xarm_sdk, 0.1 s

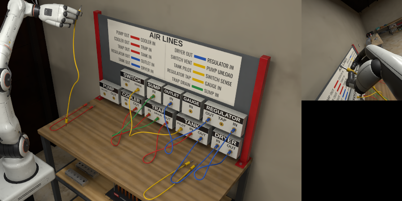R 582 39 731, 91 -17 -37, -12 -98 15, 0, tips 25 52 154, 26 80 156, 9 64 89, -14 62 79, -31 59 72. Base. Camera -499 -1284 1251, 67 53 -53, 62 -78 0
arm.set_servo_cartesian([581.9, 38.8, 731.5, 157.4, -66.3, 14.1])
arm.set_gripper_position(0)
arm.move_thumb(25.5, 51.5, 154.4)
arm.move_index(25.8, 80.3, 156.5)
arm.move_middle(9.3, 63.7, 88.6)
arm.move_ring(-14.1, 61.5, 79.0)
arm.move_little(-31.1, 59.3, 71.9)
base.move(0.0, 0.0, 0.0)

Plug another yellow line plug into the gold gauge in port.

arm.move_thumb(26.3, 57.2, 152.0)
arm.move_index(26.8, 74.5, 153.5)
arm.move_middle(9.4, 63.8, 88.7)
arm.move_ring(-14.5, 61.3, 79.3)
arm.move_little(-30.3, 59.0, 72.7)
